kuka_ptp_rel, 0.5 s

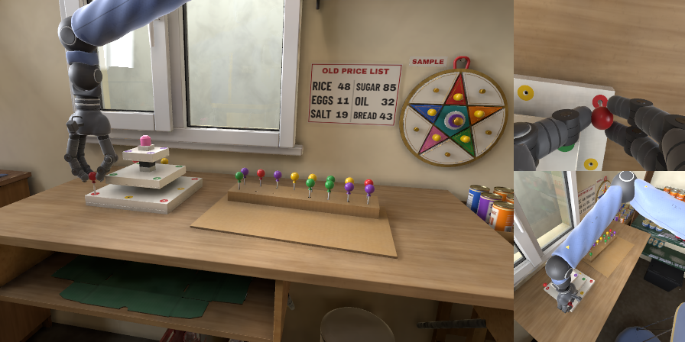R joints 103 10 -112 104 -66 8 90, 670 107 941, -1 3 -100, -5 100 3, 13, tips 0 -19 176, 15 17 177, -15 17 178. Torso joints 741. Base. Camera -104 -498 1196, 95 17 -26, 19 -98 2

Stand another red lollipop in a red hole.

PTP_REL {A1 -0.05, A2 0.05, A3 -0.02, A4 -0.01, A5 0.01, A6 -0.05, A7 -0.06}
GRIP(20.9)
SET_thumb({thumb_x 0.0, thumb_y -9.1, thumb_z 2.7})
SET_index({index_x 0.0, index_y 8.4, index_z 2.0})
SET_middle({middle_x 0.0, middle_y 8.4, middle_z 2.1})
